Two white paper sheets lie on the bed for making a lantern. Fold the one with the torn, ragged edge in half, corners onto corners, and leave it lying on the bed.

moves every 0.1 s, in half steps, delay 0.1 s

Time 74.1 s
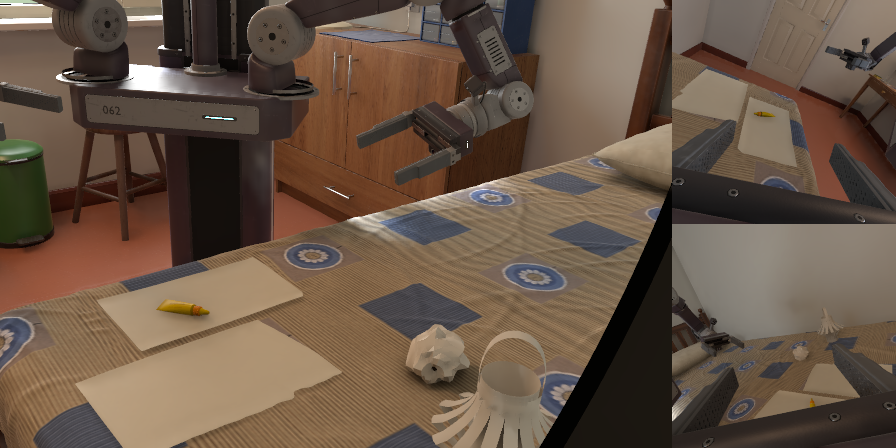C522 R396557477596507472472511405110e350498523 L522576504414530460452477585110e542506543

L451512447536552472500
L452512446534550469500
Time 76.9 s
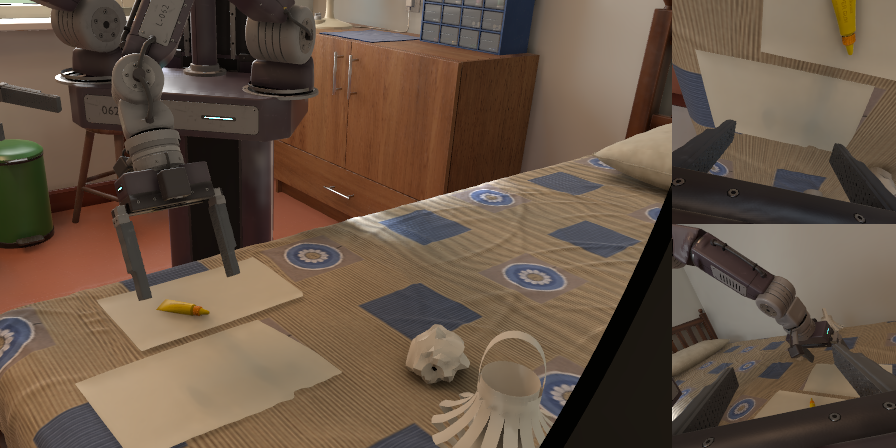C522 R396557477596507472472511405110e350497523 L459599433530586458581500559110e456496505

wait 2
L503498503
hold
L503498503
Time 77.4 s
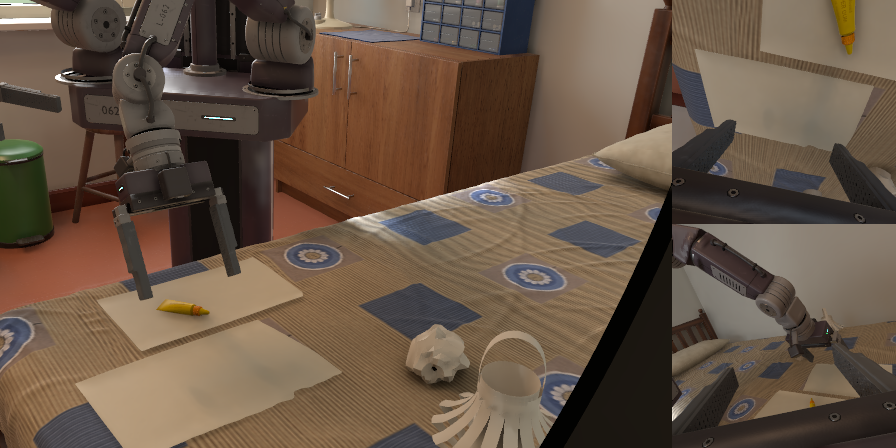C522 R396557477596507472472511405110e350497523 L459599434530586458581500559110e456496505

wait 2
L504500499
L510514488
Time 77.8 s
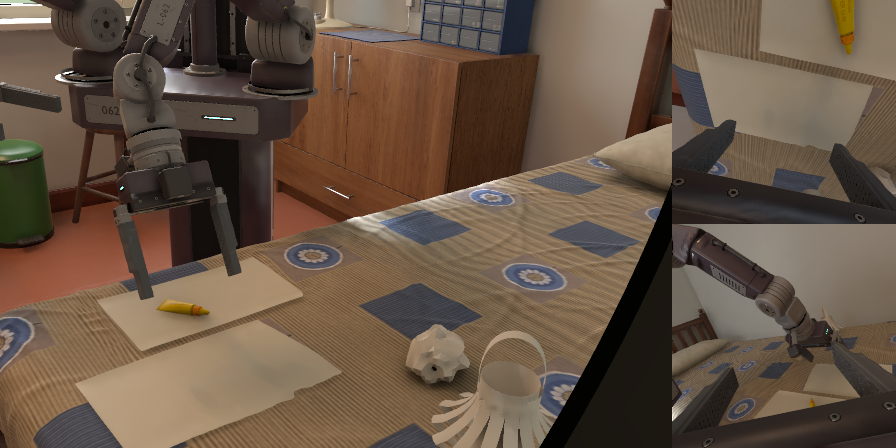C522 R396557477596507472472511405110e350497523 L460599434530586458581500559110e456496505

L518532475
L525554463
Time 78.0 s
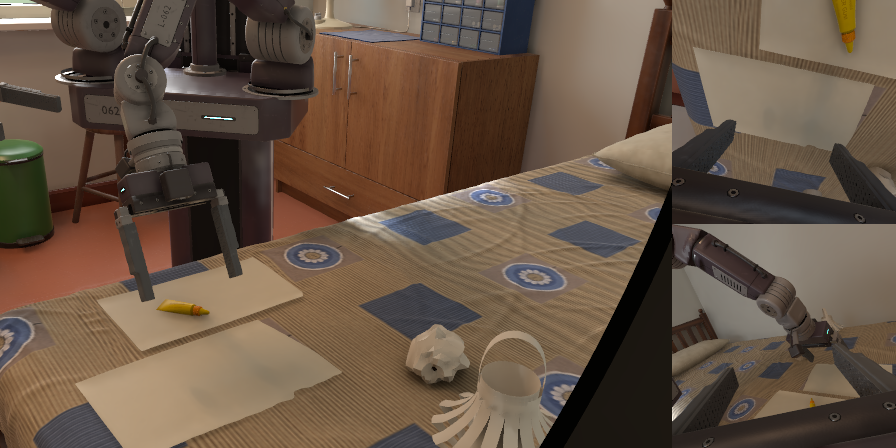C522 R396557477596507472472511405110e350497523 L460600433530586458581500559110e456497504

L531570454500502500500
L530578456
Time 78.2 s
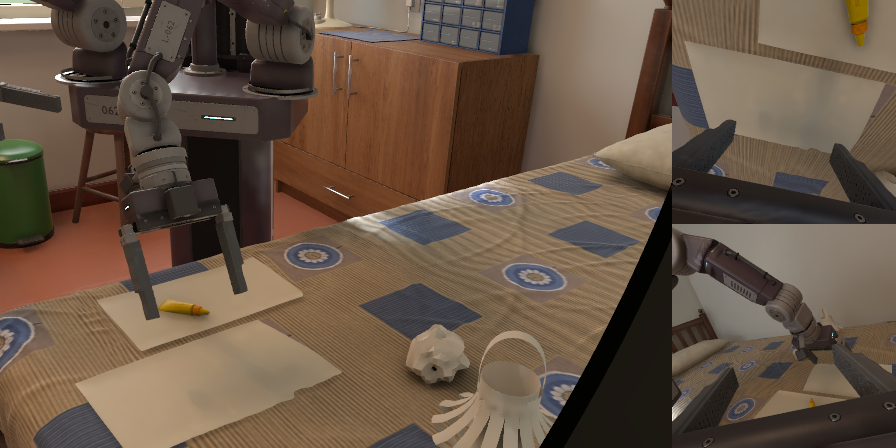C522 R396557477596507472472511405110e350497523 L462604430530586458581500559110e457503501

L525574463
L516554477
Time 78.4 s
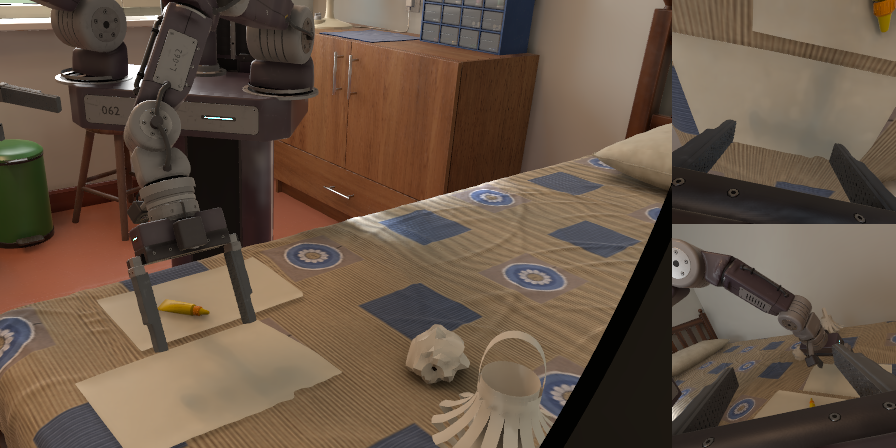C522 R396557477596507472472511405110e350497523 L466614424530586459581499558110e459512497

L509532486
L503514494
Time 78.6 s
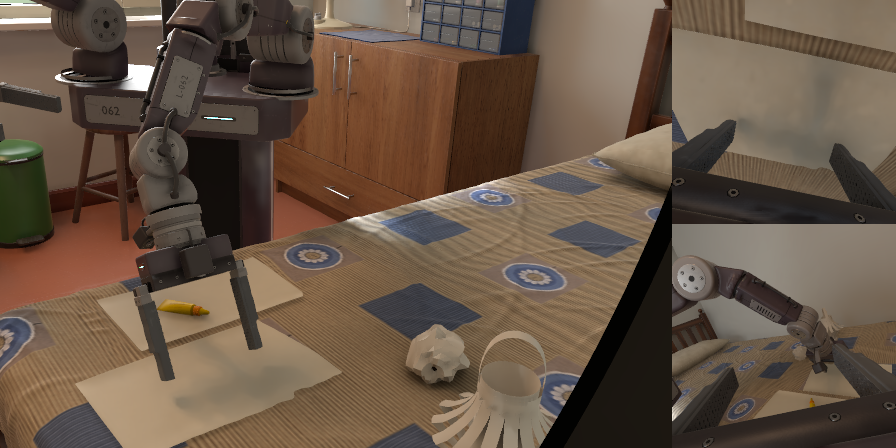C522 R396557477596507472472511405110e350497523 L468621421530586459581499558110e460518494

hold
hold
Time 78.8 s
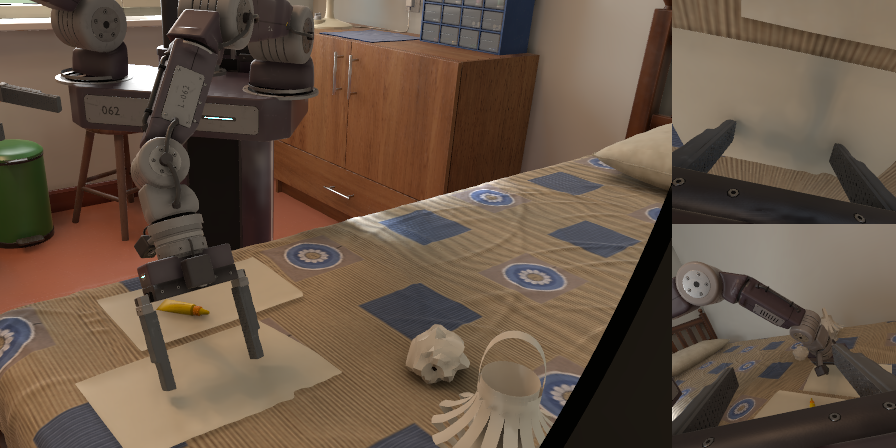C522 R396557477596507472472511405110e350497523 L468622420530586458581500558110e460521494

hold
hold
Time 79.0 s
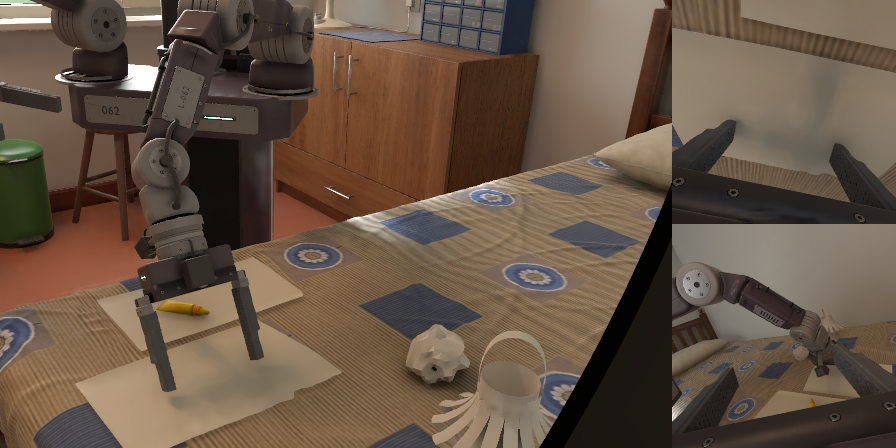C522 R396557477596507472472511405110e350497523 L468623420530586458581500558110e460521494

hold
L499498501
hold
L500498500
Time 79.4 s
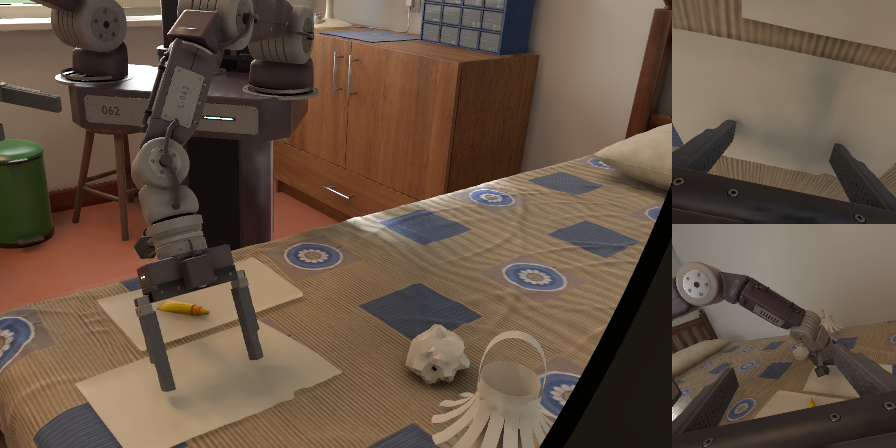C522 R396557477596507472472511405110e350497523 L468622420530586458581500558110e460521494

hold
hold
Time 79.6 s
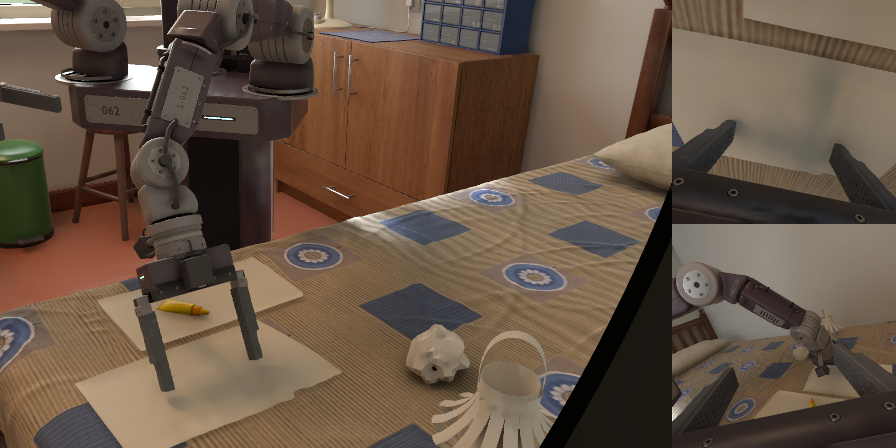C522 R396557477596507472472511405110e350497523 L468622420530586458581500558110e460521494

hold
L501502501501500501500
L501506501
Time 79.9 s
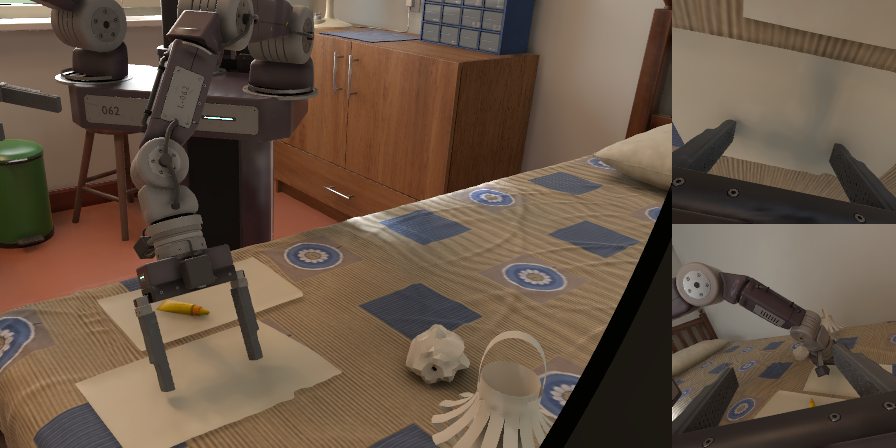C522 R396557477596507472472511405110e350497523 L468622420530586458581500558110e460521494

L503508500
L503508500
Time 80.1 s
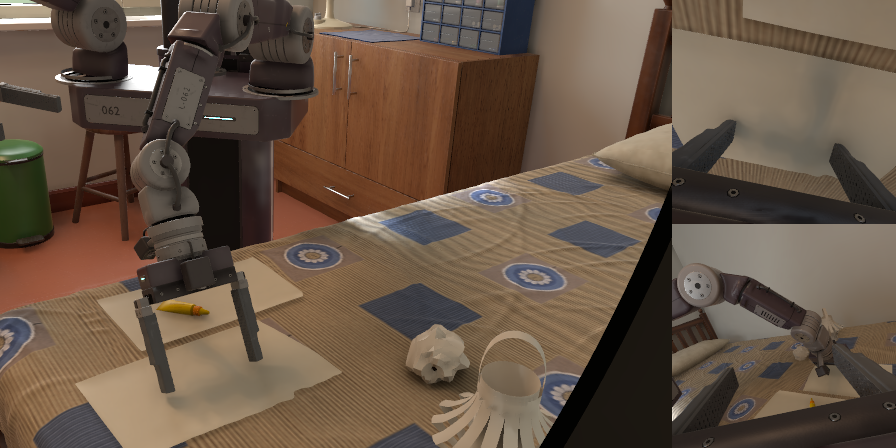C522 R396557477596507472472511405110e350497523 L468623420530586459581500558110e460522494

L501508501
L501498501
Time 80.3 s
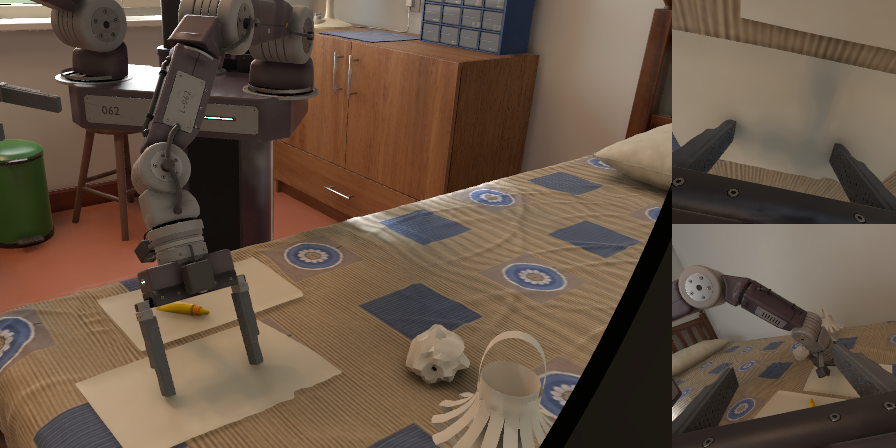C522 R396557477596507472472511405110e350497523 L468624420530586459581500558110e460522493

L501498501
hold
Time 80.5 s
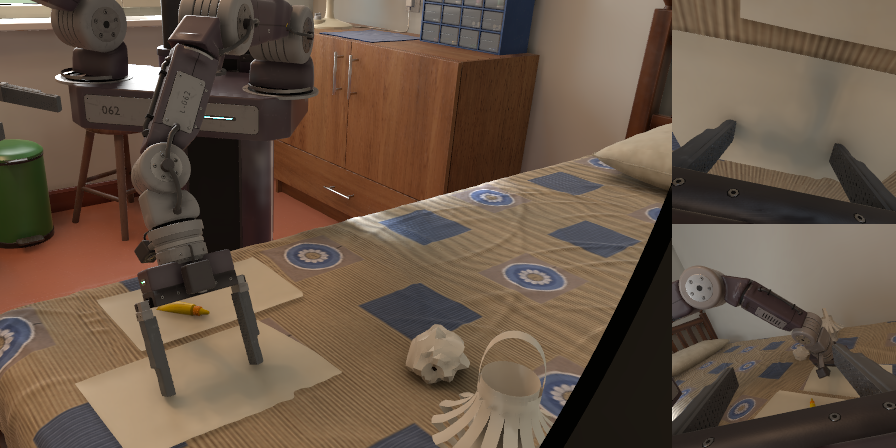C522 R396557477596507472472511405110e350497523 L468624420530586459581500558110e460523493

hold
hold
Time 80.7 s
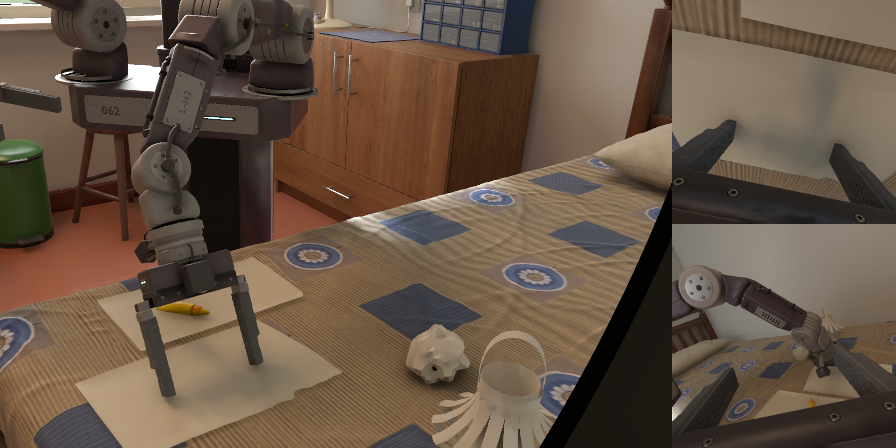C522 R396557477596507472472511405110e350497523 L468624420530586459581500558110e460522493

hold
L501500501
L501502501
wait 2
L501502501500500500490
L501502501500500500490
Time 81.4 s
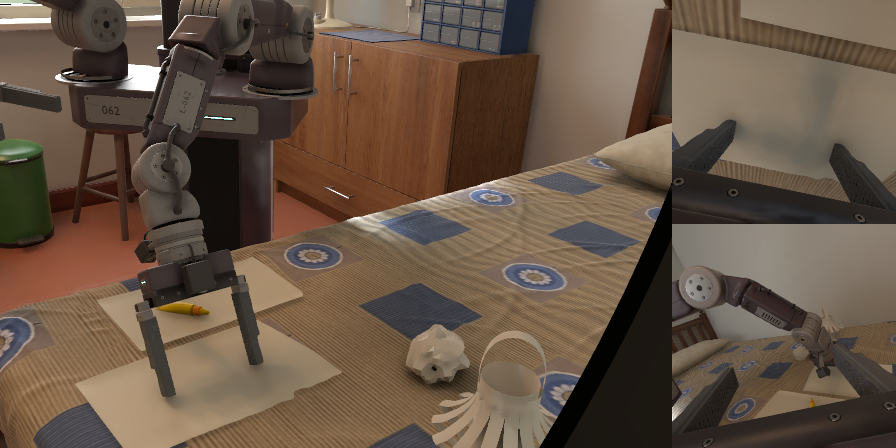C522 R396557477596507472472511405110e350497523 L468624419530586459581500558110e460523493

L501502501500500500490
L503502503500500500490
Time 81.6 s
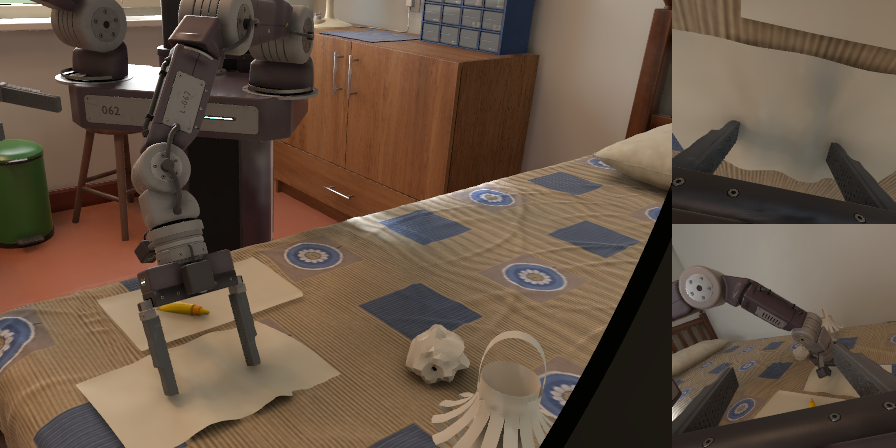C522 R396557477596507472472511405110e350497523 L468624419530586458581500558100e460523493

L503502503500500500490
L503502503500500500490
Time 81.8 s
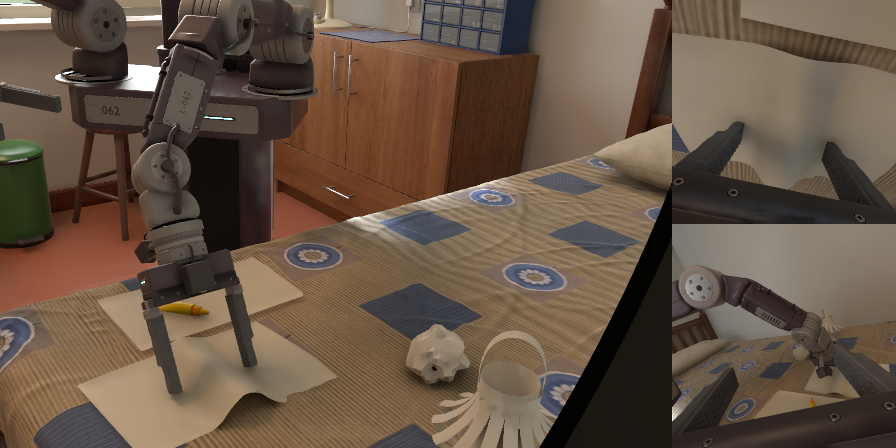C522 R396557477596507472472511405110e350497523 L468624420530586458581500558090e460523493

L500502503500500500490
L500502503500500500490
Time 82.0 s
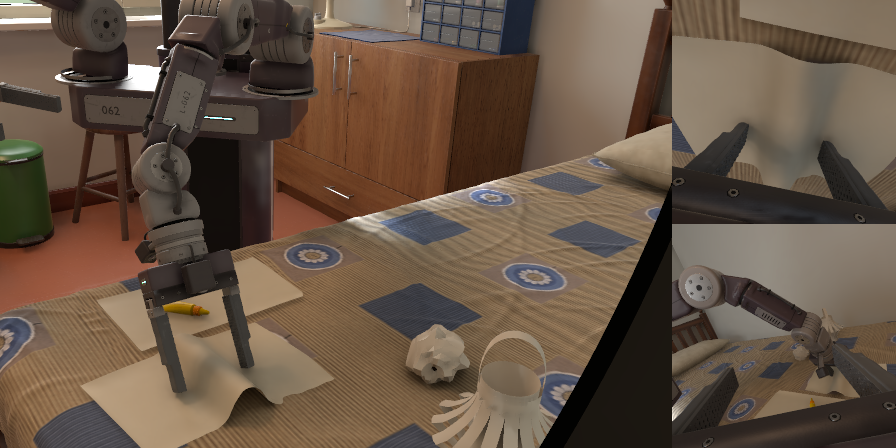C522 R396557477596507472472511405110e350497523 L468624420530586458581500558081e460522493

L501502501500500500490
L501502501500500500490
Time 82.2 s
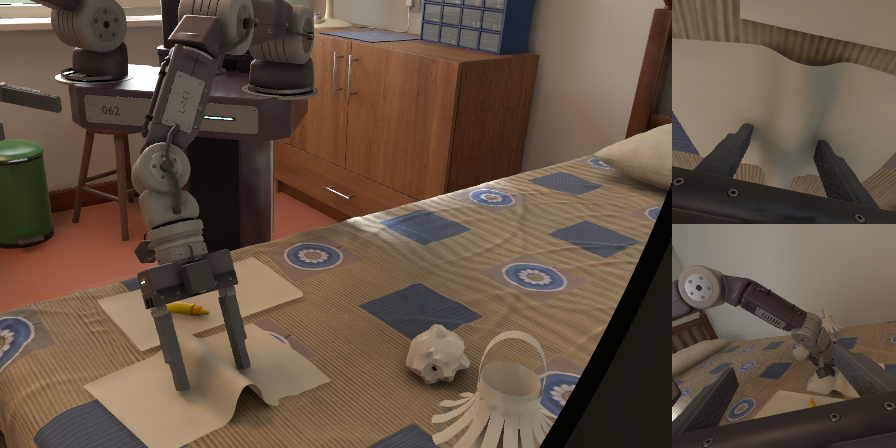C522 R396557477596507472472511405110e350497523 L468624420530586458581500558073e460522493

L501502501500500500490
hold
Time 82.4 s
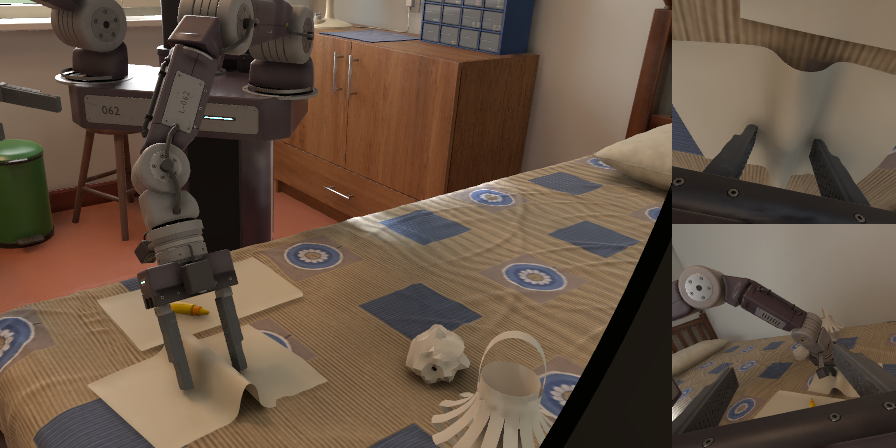C522 R396557477596507472472511405110e350497523 L468624420530586458581500558061e460522493

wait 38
L503502503501500501490
L503500503
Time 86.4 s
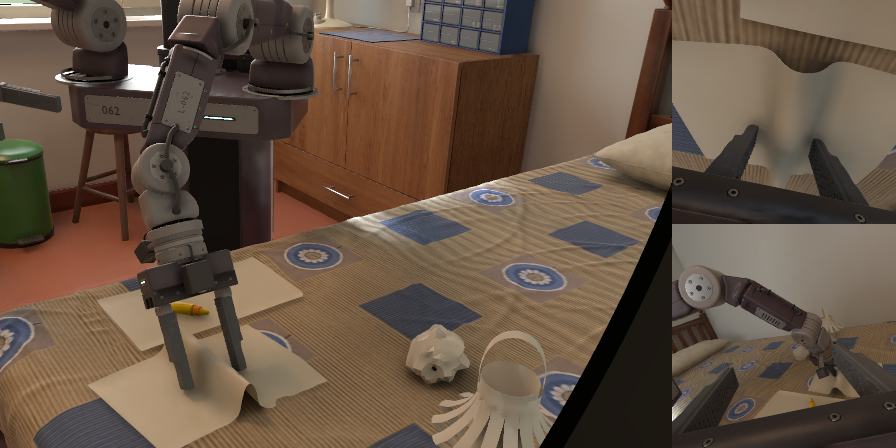C522 R396557477596507472472511405110e350497523 L468624420530586458581500558061e460522493

L501496501500500500490
L501490501500500500490
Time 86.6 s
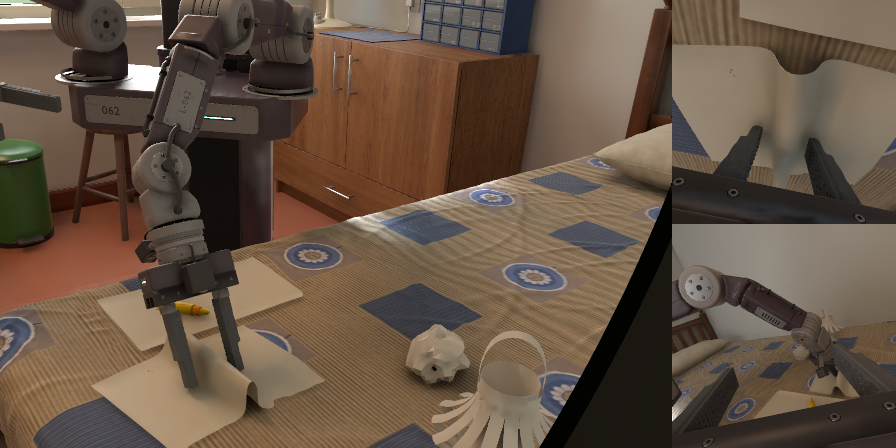C522 R396557477596507472472511405110e350497523 L468624420530586459581500558051e460522493

L501484501500500500490
L501480501500500500490
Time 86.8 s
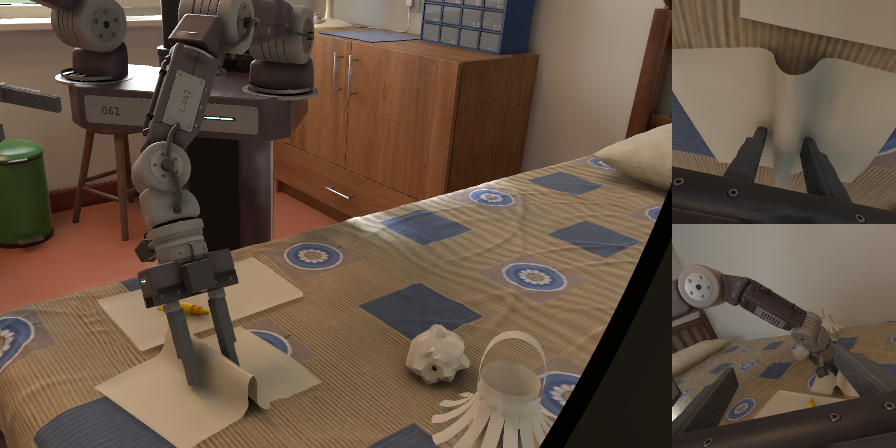C522 R396557477596507472472511405110e350497523 L468623420530586459581500558041e460522494

L500478503500500500490
L500470503500500500490
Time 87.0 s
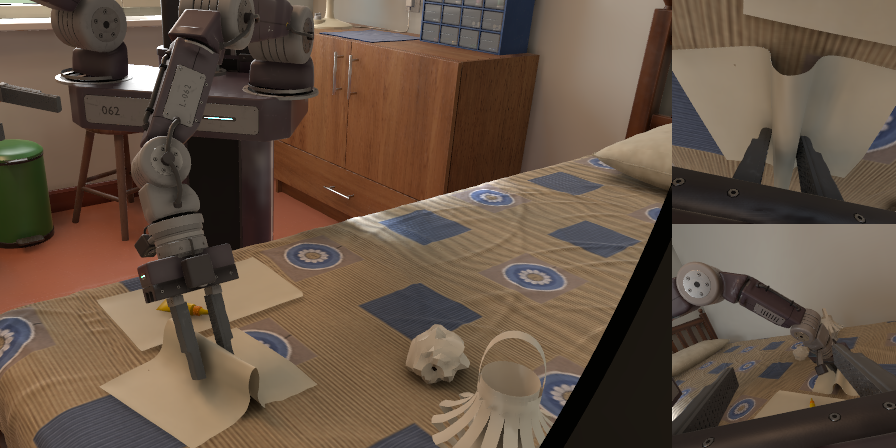C522 R396557477596507472472511405110e350497523 L468622420530586459582500558031e460520494

L501462501500500500490
L501452501500500500490
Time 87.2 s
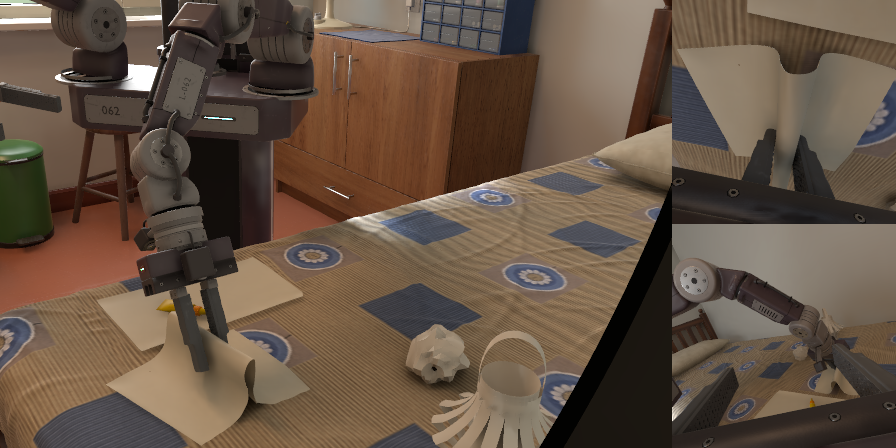C522 R396557477596507472472511405110e350497523 L468619420530586459582500558021e460518494

L501446501500500500490
L501434501500500500494
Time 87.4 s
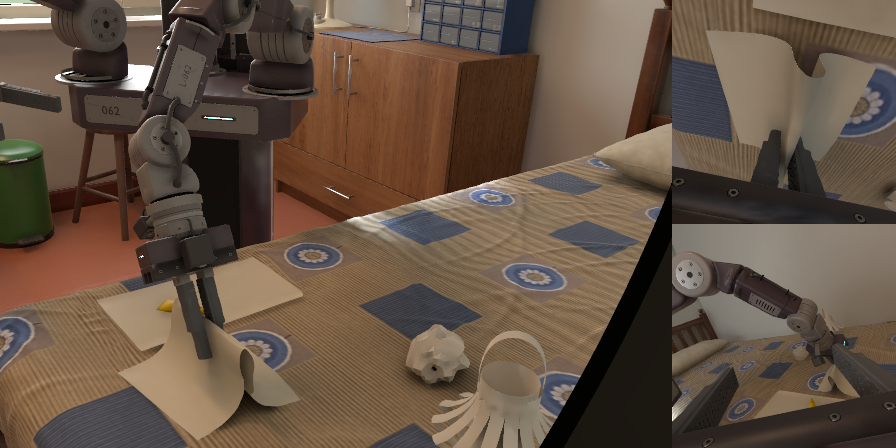C522 R396557477596507472472511405110e350497523 L468614420530586459582500558011e461514495

L501428501500498500494
L501426501
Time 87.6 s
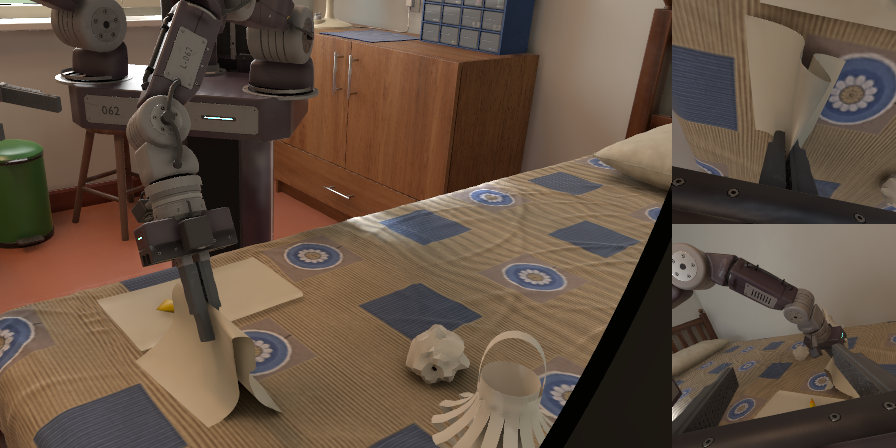C522 R396557477596507472472511405110e350497523 L468607420530586458582500558002e461509497

L500430503
L501440501
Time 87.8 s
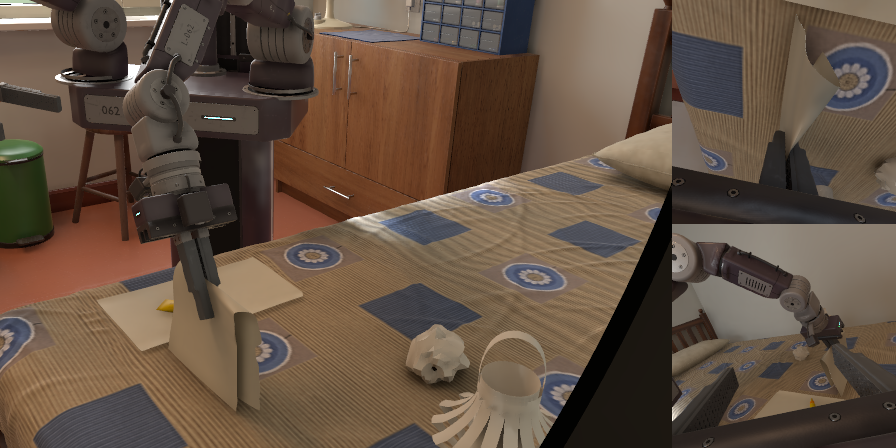C522 R396557477596507472472511405110e350497523 L468600420530586458581500558002e461504499

L501454501
L501474501
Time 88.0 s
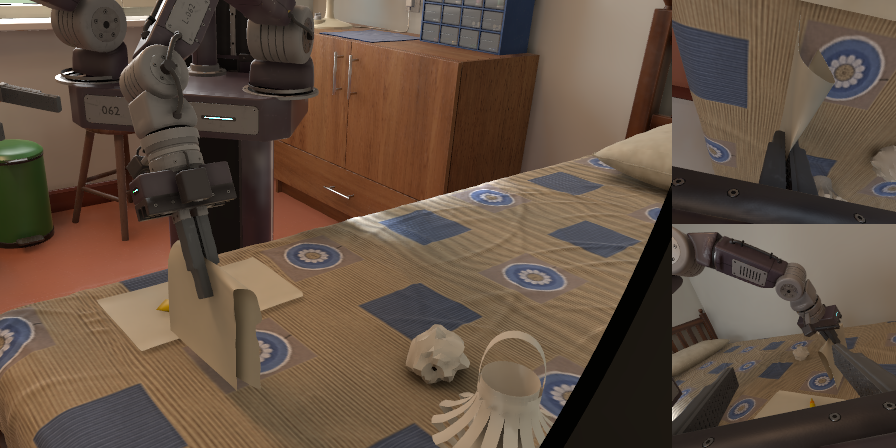C522 R396557477596507472472511405110e350497523 L468593420530586458581500558002e462501500

hold
hold
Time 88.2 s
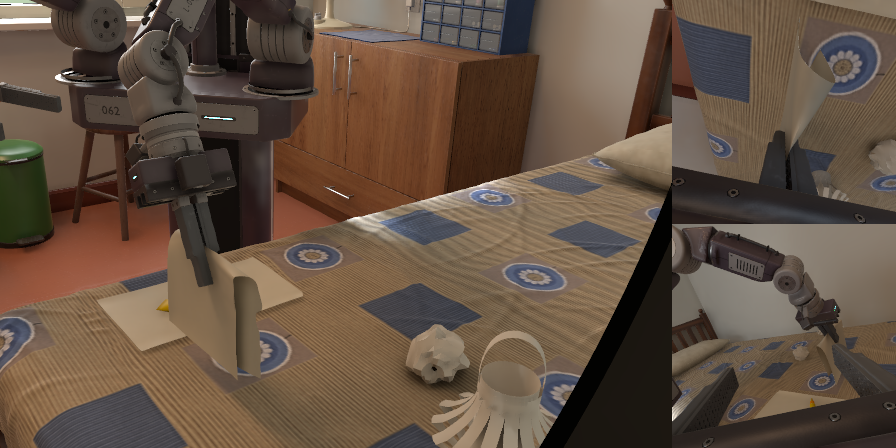C522 R396557477596507472472511405110e350497523 L468590420530586459581500558002e462499501

hold
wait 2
L510500499503508497500
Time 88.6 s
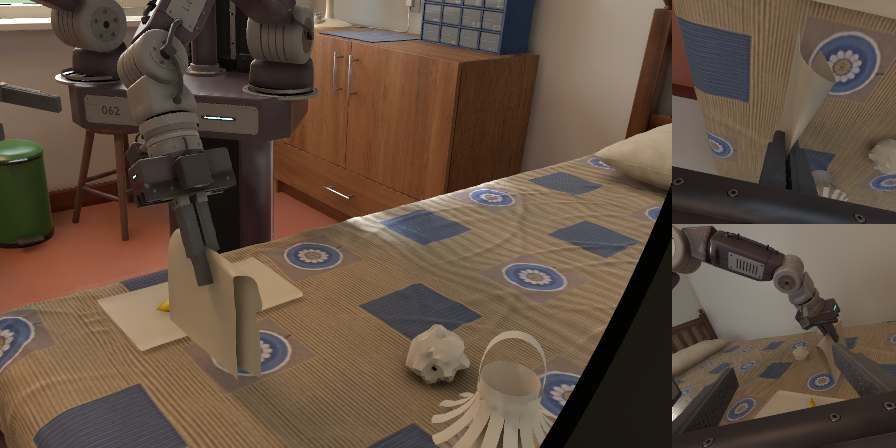C522 R396557477596507472472511405110e350497523 L468590420530586459581500558002e462499501

L520500498506516492500
L533498497509524483500
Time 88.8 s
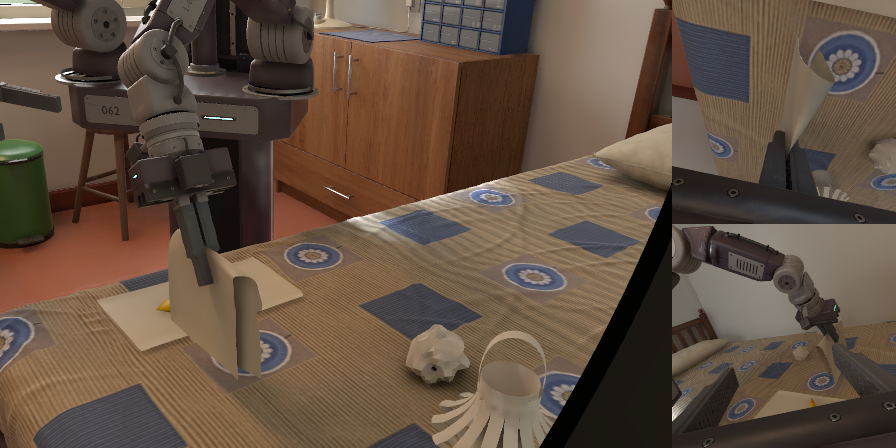C522 R396557477596507472472511405110e350497523 L469590420530586459582499557002e463499501

L543498496512532478500
L547500495512538475500
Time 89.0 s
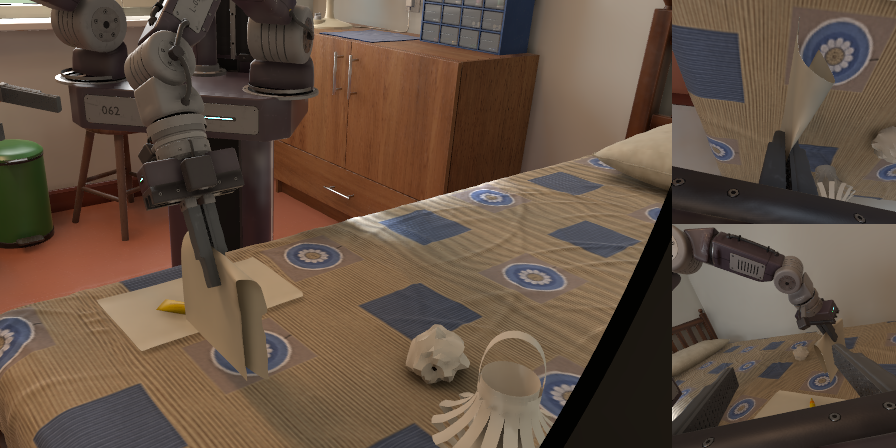C522 R396557477596507472472511405110e350497523 L472590419531586459587492550002e464499501

L547500495509538475500
L544502494508538473500
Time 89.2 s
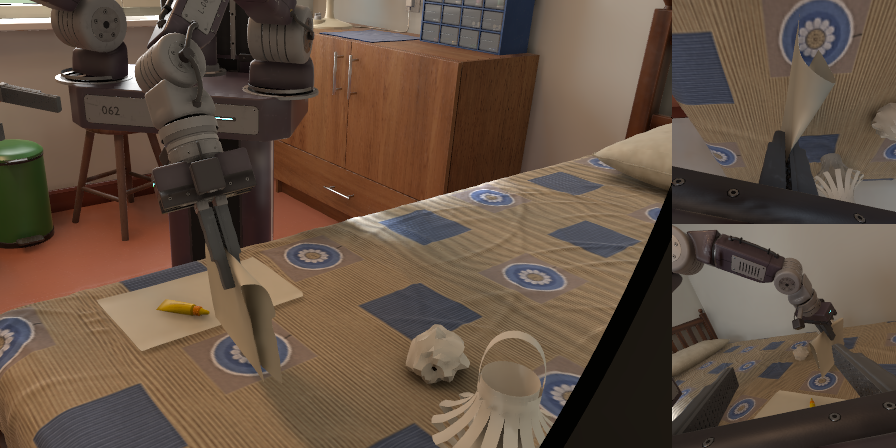C522 R396557477596507472472511405110e350497523 L477590418533585458591482537002e466499500

L541502494507538472500
L537504496504538472500
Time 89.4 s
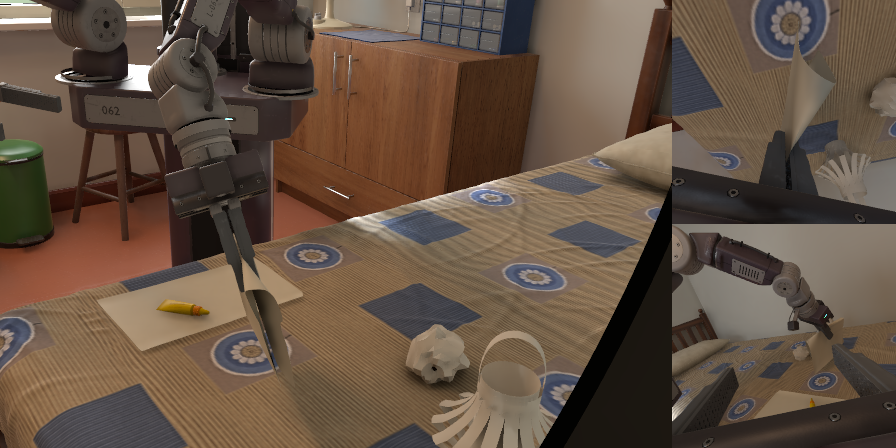C522 R396557477596507472472511405110e350497523 L481590417535583456593472523002e467499500

L534504496501538472500
L531506495498538472500
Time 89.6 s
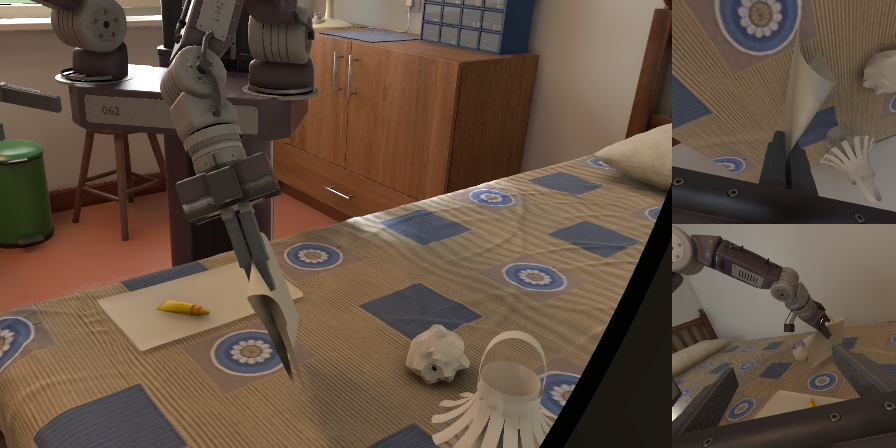C522 R396557477596507472472511405110e350497523 L485591417537580453592463509002e468499500

L527510497498538472500
L521512499495538472500
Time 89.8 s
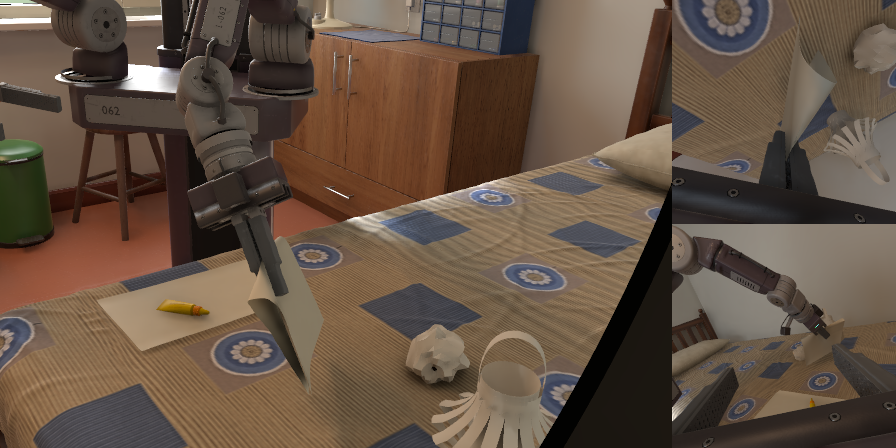C522 R396557477596507472472511405110e350497523 L489592416538576447588453496002e470498500

L517514501494538473500
L511518500493538471500
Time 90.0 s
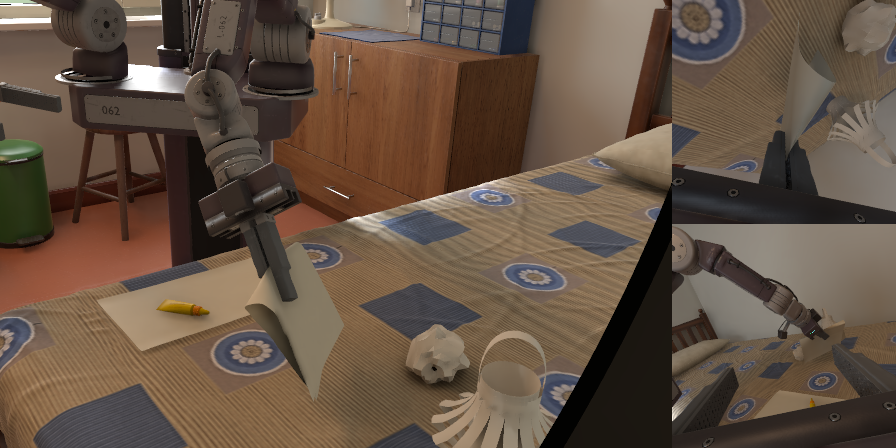C522 R396557477596507472472511405110e350497523 L491594416538571441582444485002e471499500

L506522500492536474500
L490524504493524484500
